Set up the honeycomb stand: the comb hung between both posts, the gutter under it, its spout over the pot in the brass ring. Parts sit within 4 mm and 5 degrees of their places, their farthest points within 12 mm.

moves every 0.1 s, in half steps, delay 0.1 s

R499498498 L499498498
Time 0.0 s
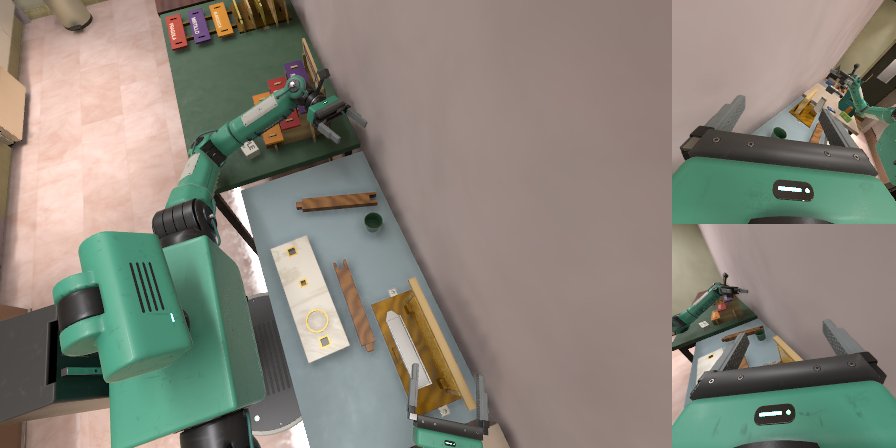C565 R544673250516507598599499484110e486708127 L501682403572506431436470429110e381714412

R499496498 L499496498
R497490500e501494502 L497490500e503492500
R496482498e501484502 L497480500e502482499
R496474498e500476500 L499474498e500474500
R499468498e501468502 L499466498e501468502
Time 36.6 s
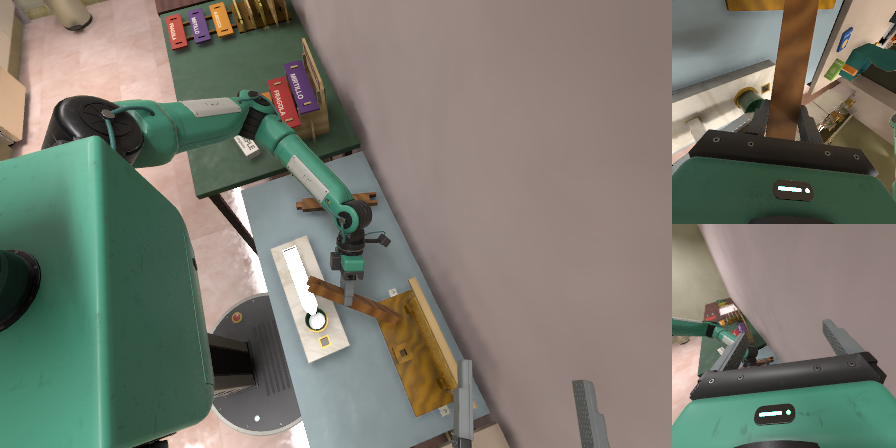C565 R544598249516507598599500484110e486633127 L495703289491566425524428435040e436655396

L497472490490474524500
L499472488490474524500
L499472488489474522500
L499472488490472524500
L497472490490472524500
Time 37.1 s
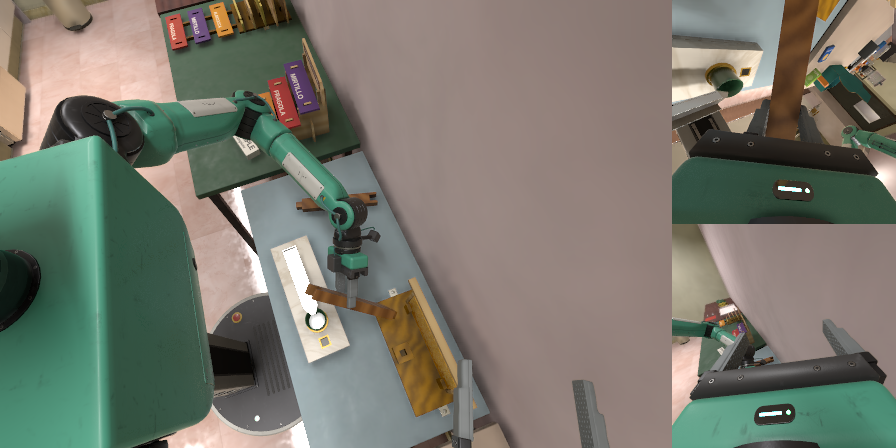C565 R544598249516507598599500484110e486633127 L495696285497557418556433451040e432656397

L497472490490474524500
L497472490490474524500
L499472488489474522500
L499474488489474522500
L496474488490474524500
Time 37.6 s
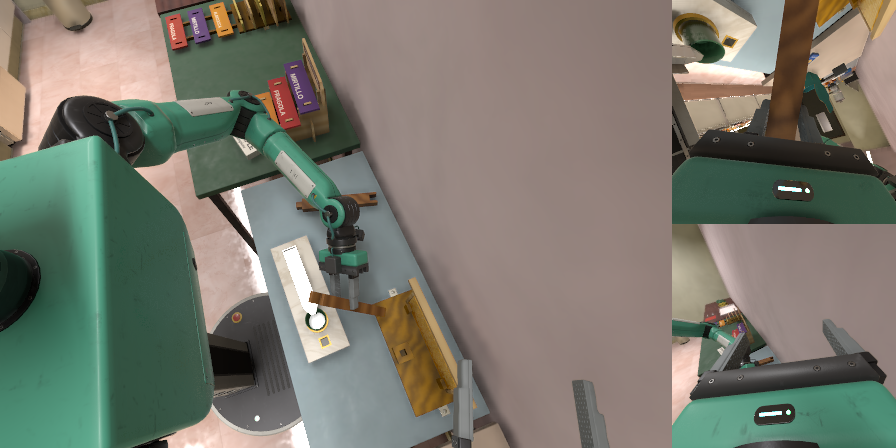C565 R544598249516507598599500484110e486633127 L496689282506550414580446474040e429656398

L496476488492474523500
L495474486490472524500
L495476486490472524500
L495476486490474524500
L494478485490474524500
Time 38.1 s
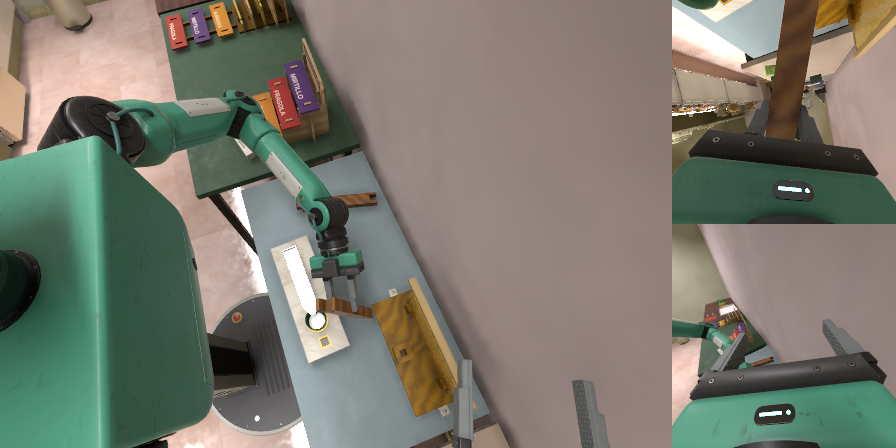C565 R544598249516507598599500484110e486633127 L495683279517545412594466501040e426657398

L491480484490472524500
L488480484490472524500
L485484479490474524500
L475496471491476521500
L464508467491480519500e452552453
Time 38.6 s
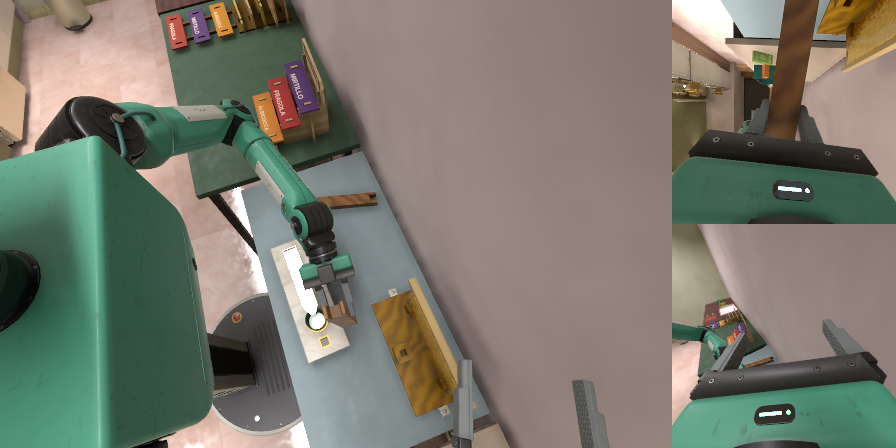C565 R544598249516507598599500484110e486633127 L493678274529543414596490527040e421662395

L453528465494488512500e427562439
L448548468e424552444
L454552476
L466544487
L481524494
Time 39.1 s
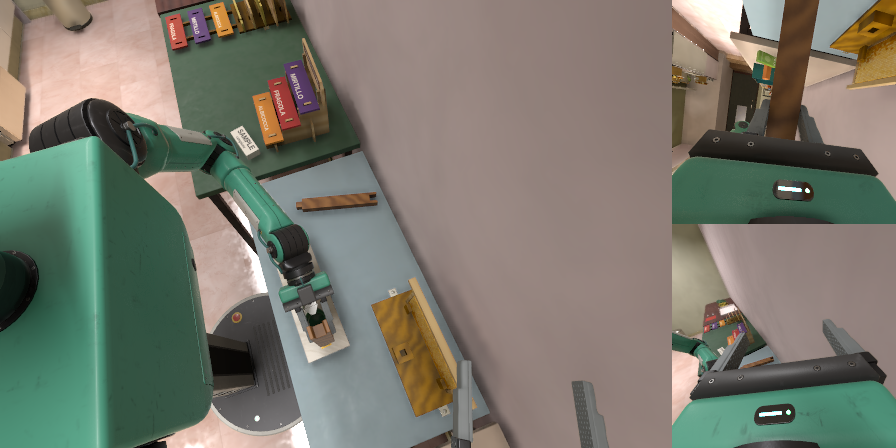C565 R544598249516507598599500484110e486633127 L482687265533542416593500537040e404675382

L493506500
hold
hold
L499506506499498498500
L500514510499496496500
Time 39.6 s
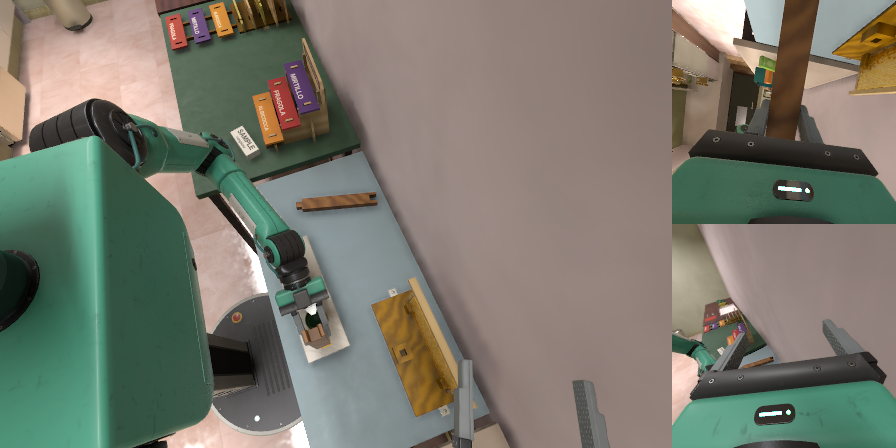C565 R544598249516507598599500484110e486633127 L480691264533542416593500537040e402676382

L499516508
L499516506
L498518501e506496505
L498520501
L497526502
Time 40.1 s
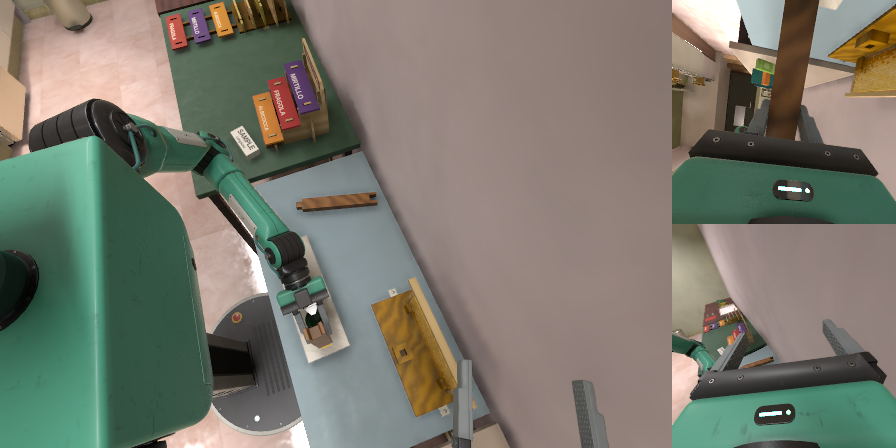C565 R544598249516507598599500484110e486633127 L480695266535541416592499538040e400675383

L497532502
L497530500
L499526498
hold
hold
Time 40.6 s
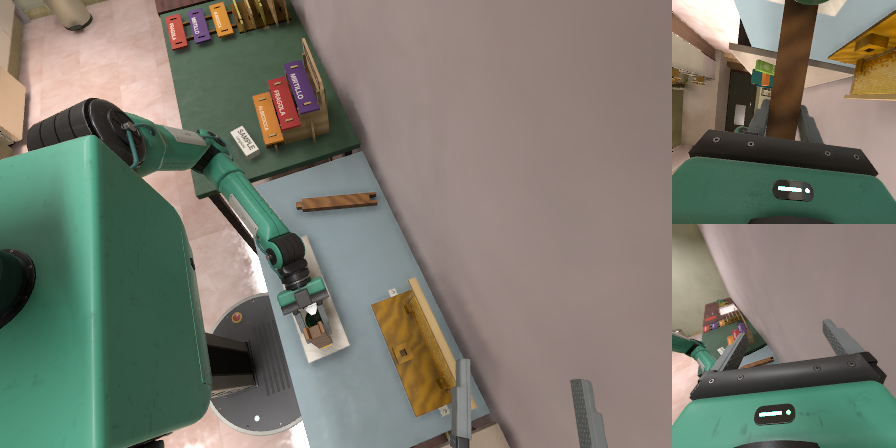C565 R544598249516507598599500484110e486633127 L480698266536540416592499538040e400675383

L497530500
L497540500
L497536500
hold
hold
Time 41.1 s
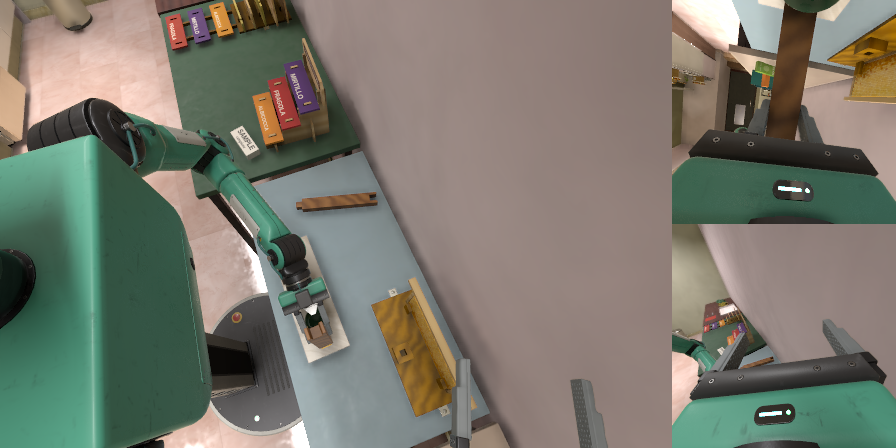C565 R544598249516507598599499484110e486633127 L480699266536540416592499538040e401675383

L496526498
L496518498
L497506500
L497500500e504500499
L496494501
hold
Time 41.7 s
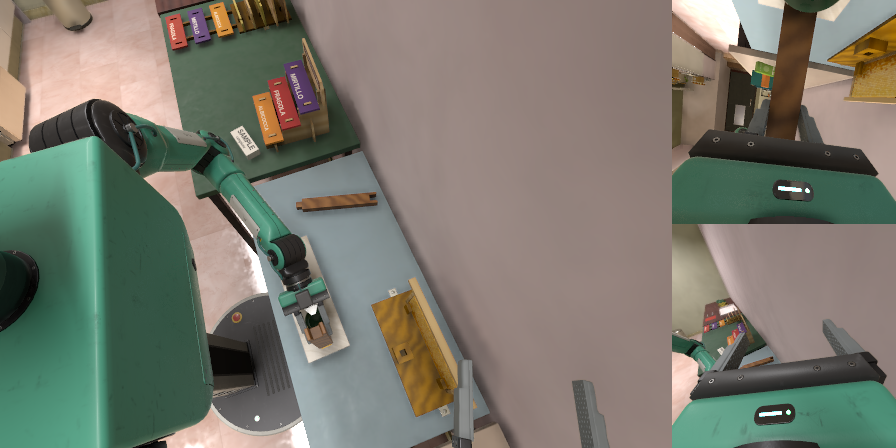C565 R544598249516507598599500484110e486633127 L480699266536541416592499538040e400675383

hold
L495492503
hold
L497494502501500502523
hold
hold
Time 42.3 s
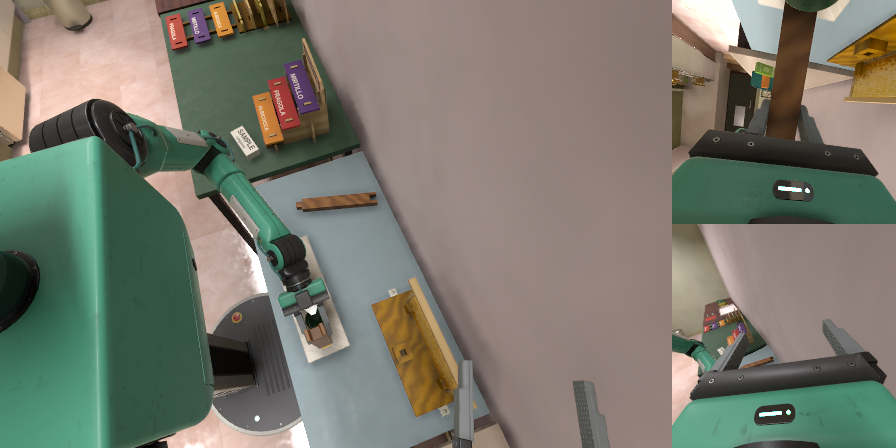C565 R544598249516507598599500484110e486633127 L480699266536541416592499539044e400675383

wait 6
L497500502
hold
hold
hold
L487486526500500500505
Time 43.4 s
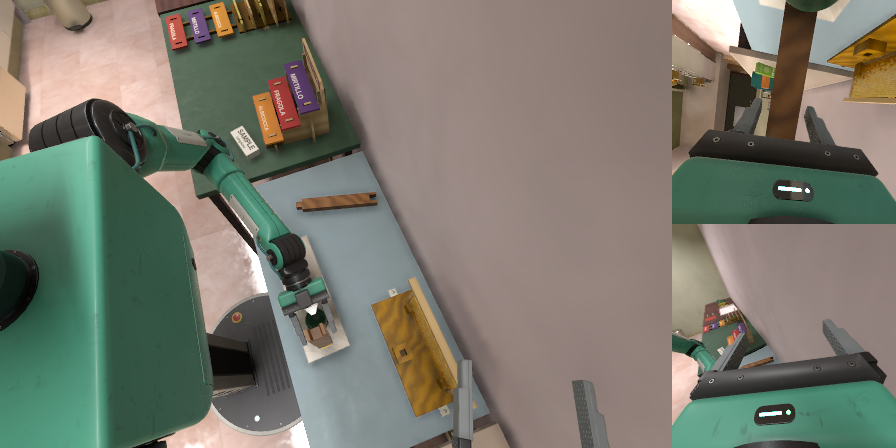C565 R544598249516507598599500484110e486633127 L480699266535542416592499538063e400675383

L479472557500502500500
L477470578503506498500e496432581
L481476587508512494500
L488486584511522492500
L492496575515530490500
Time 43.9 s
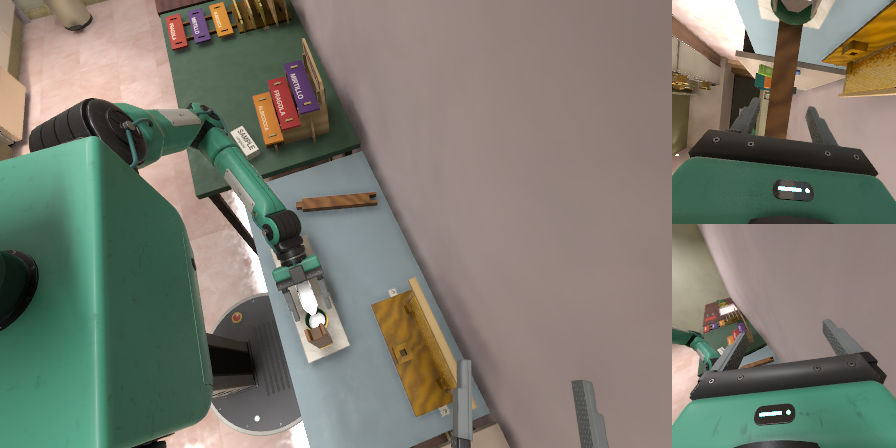C565 R544598249516507598599500484110e486633127 L476693282532544416594496534068e399661398

L497502568517532490500
L499504567519532489500
L501508568519532489500
L504512568519532489500
L507516569519532489500
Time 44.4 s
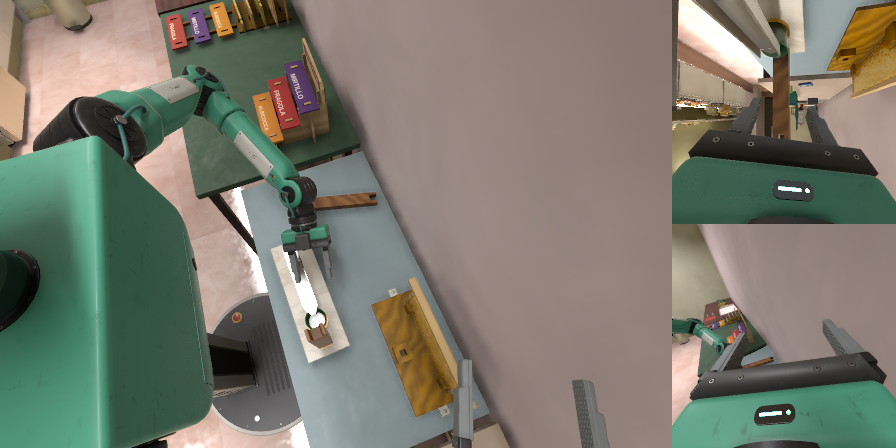C565 R544598249516507598599500484110e486633127 L476694301513556418598483504068e404646410

L509518567519532489500
L509520565519530489500
L512522565519530489500
L512522565519532489500
L512522565519532489500
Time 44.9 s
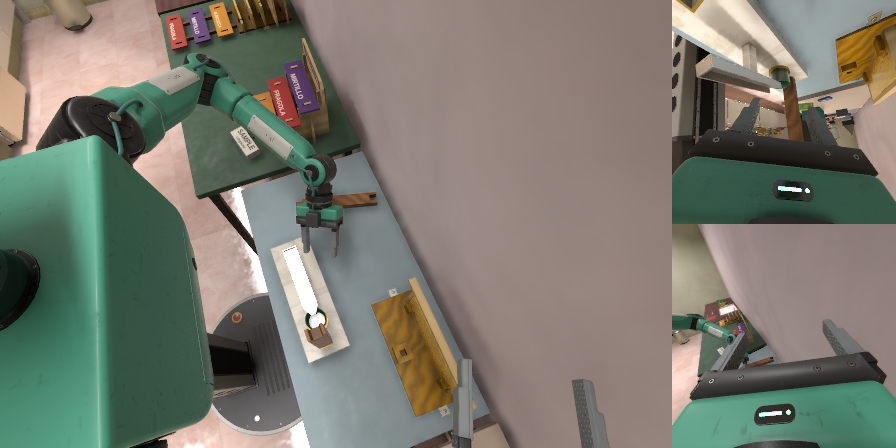C565 R544598249516507598599500484110e486633127 L479700320497569428592475472068e408641413

L513524567519532489500
L515522566519530489500
L516522567519530489500
L513522567519532489500
L514522568520532491500
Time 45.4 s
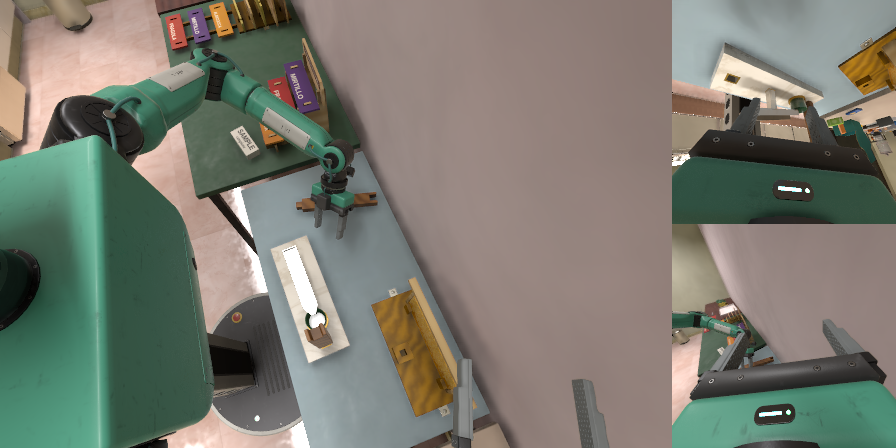C565 R544598249516507598599500484110e486633127 L484706338486582444576473441068e414638414

L516522567520530491500
L516522567519530489500
L516524567519532489500
L515526566519532489500e518490502
L516528564519530489500e517492500
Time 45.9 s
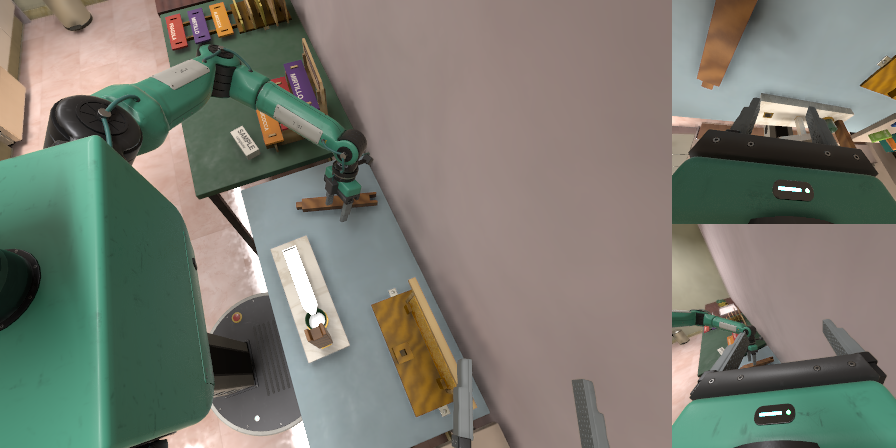C565 R544598249516507598599500484110e486633127 L489713357480592465552480417068e419636414

L515532563519530489500e514494500
L513536560519532489500e513500498
L514540558521532488500
L513544552519530489500
L509548537516528488500
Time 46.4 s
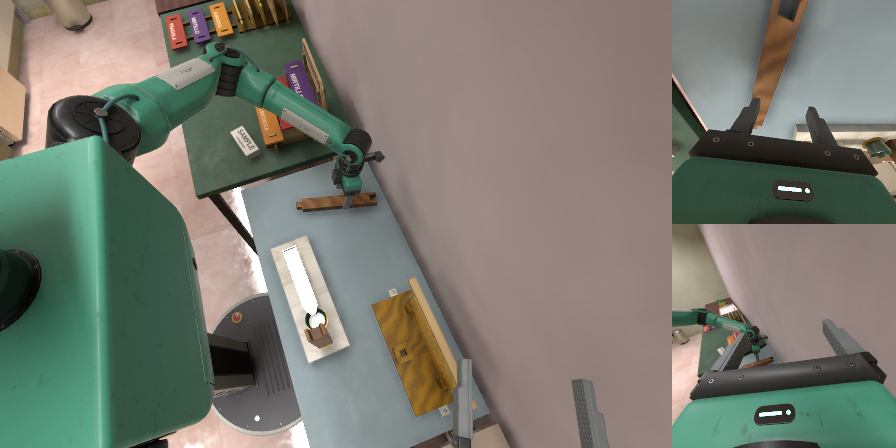C565 R544598250516507598599500484110e486633127 L494723374484598488523492403068e422635414

L505546524515524490500
L501526512510514493500
L497508502
hold
L497498500500500500500
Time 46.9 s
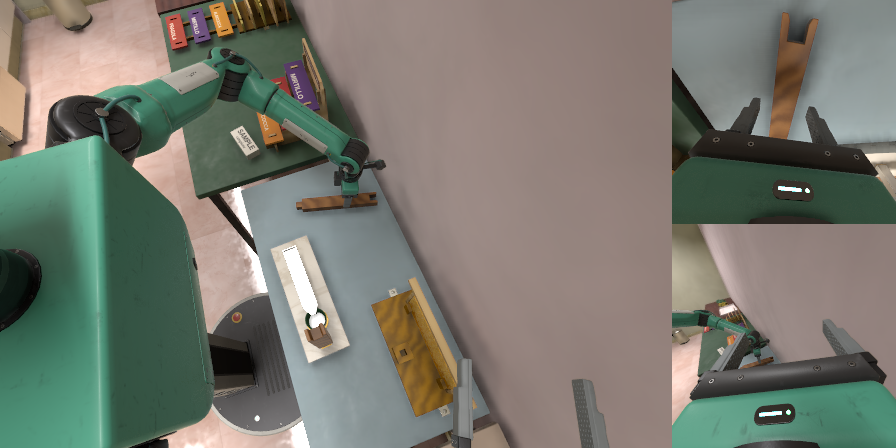C565 R544598250516507598599500484110e486633127 L496732380490599501506502400068e423637412

L499502498
L499516498498498497500
L497534500497494495500
L497540500
L499538498
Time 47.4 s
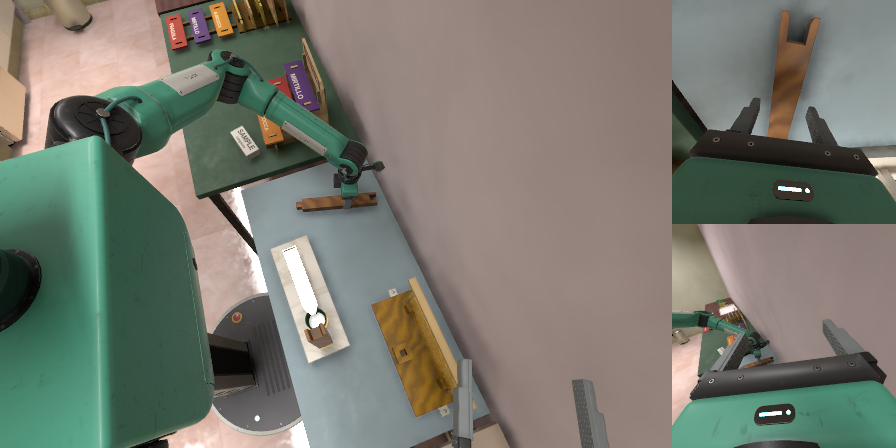C565 R544598249516507598599500484110e486633127 L495736380491600499508500400068e423639412

L499532498499500498500
L497520500
L497508500
L497502500
hold
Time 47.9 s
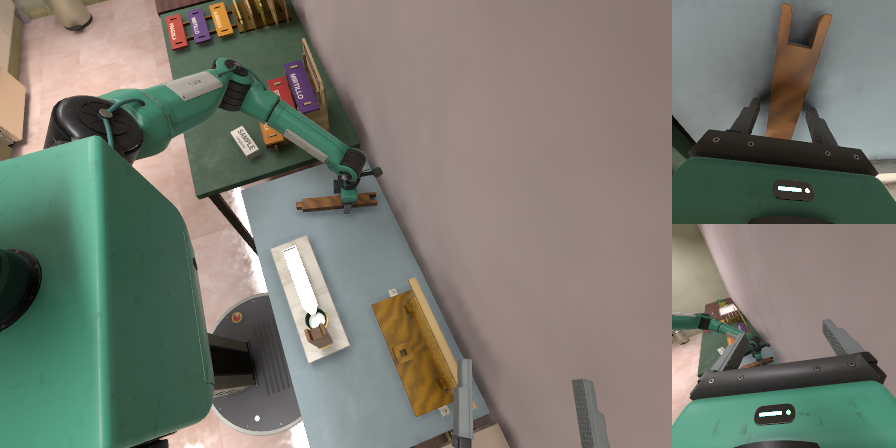C565 R544598249516507598599500484110e486633127 L495743380492600499508499400068e424643410

hold
hold
hold
L499498498
L499496498
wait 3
L497500500500500500460
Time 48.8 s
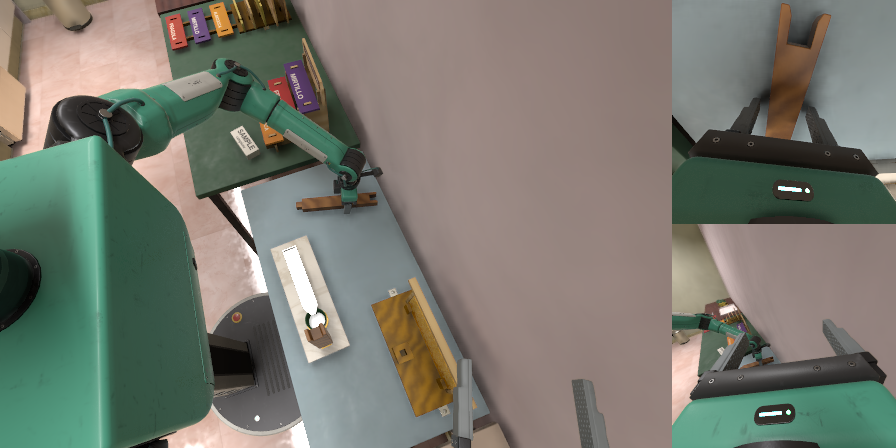C565 R544598249516507598599500484110e486633127 L495743380492600499508499400068e424643410

L497500500500500500460
L499498498500500500460
L500498500502500499490
L500498500502500499490
L500498500500500500490
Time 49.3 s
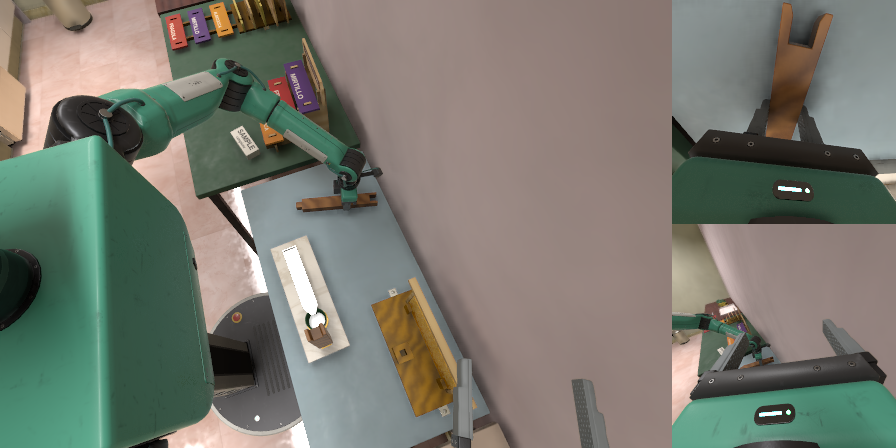C565 R544598250516507598599500484110e486633127 L495743379492600499508500400040e424643409

hold
L497498500
hold
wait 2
L495474496499502498500
L491448491498502497500
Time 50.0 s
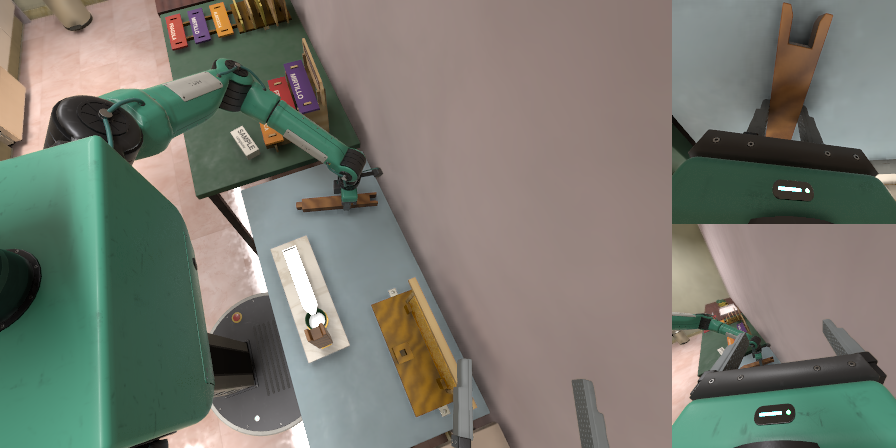C565 R544598250516507598599500484110e486633127 L495743379492600499508500400040e424643409

L487438485494508487500
L482440478488514479500
L481448477485516476500
L483454476483518476500
L483458473482520474500
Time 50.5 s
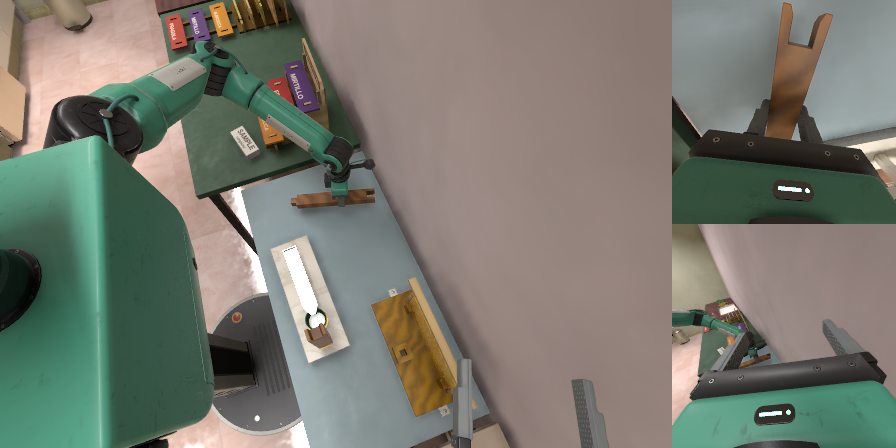C565 R544598250516507598599500484110e486633127 L492729375506599491498491400040e412634416

L482458474483520473500
L479458471483518473500
L479458471483518473500
L478460472482520474500
L476458470482520474500
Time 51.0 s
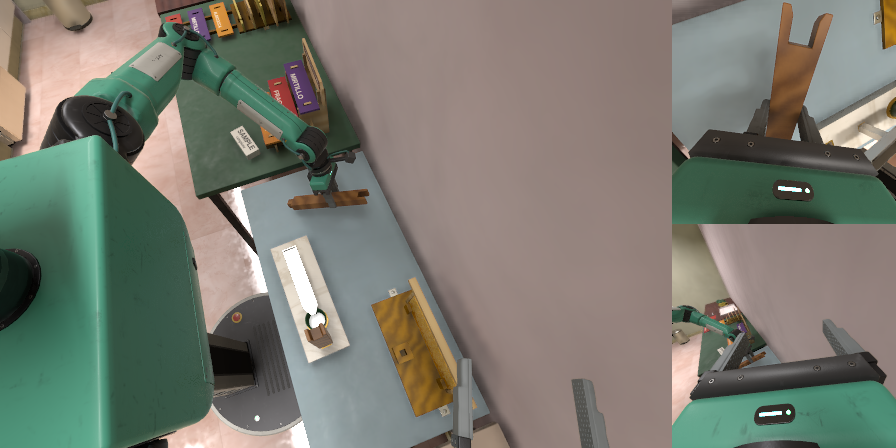C565 R544598250516507598599500484110e486633127 L487718368528592473476479405040e397625420

L475460468483518473500
L475460468483518473500
L474460467482520474500
L474458467482520474500
L474458467483520473500
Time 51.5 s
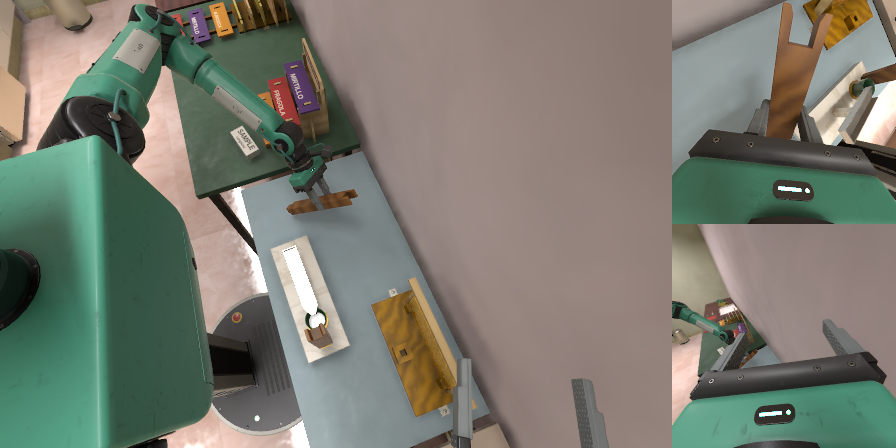C565 R544598250516507598599500484110e486633127 L481707359543576451453473416040e386616422

L472458468483520473500
L472458468483520473500
L471458466483520473500
L471458466482520471500
L471456466482520471500
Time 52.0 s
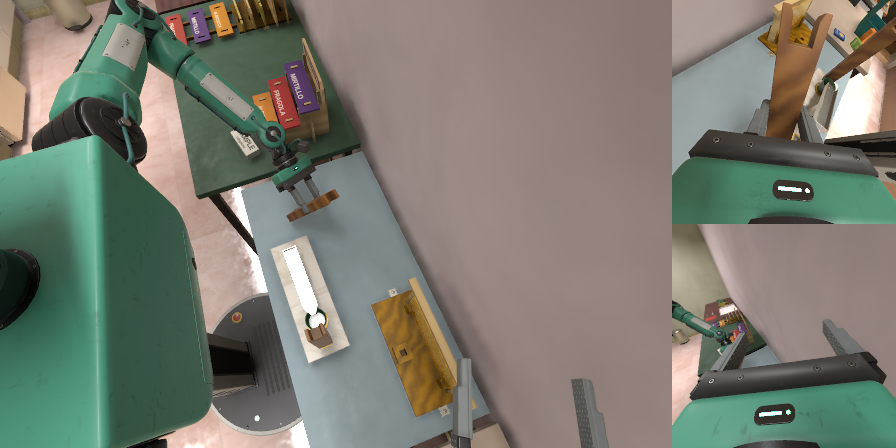C565 R544598250516507598599500484110e486633127 L473697351549556433433475431040e378612421

L472456468482518471500
L470458468482518471500
L467462467484520470500
L464464467484520470500
L463470465483518473500
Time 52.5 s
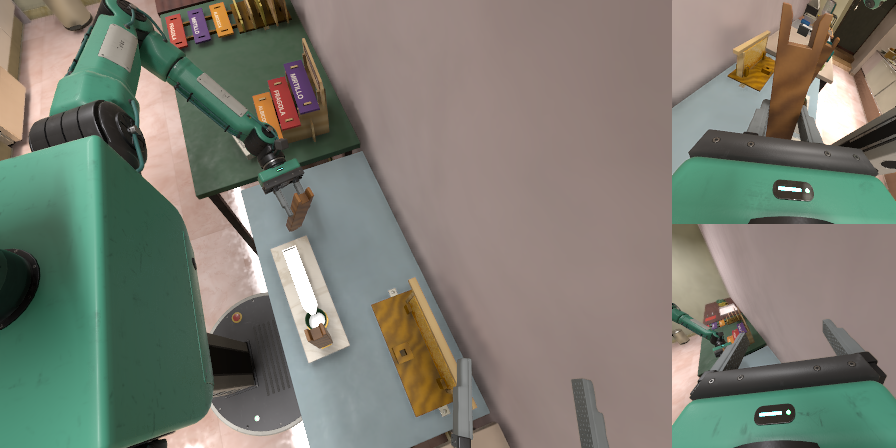C565 R544598250516507598599500484110e486633127 L465686342547530417416486448040e373612420

L460478464484518474500
L458498461487516478500
L459522463488512484500
L472540474
L486546488499502498500
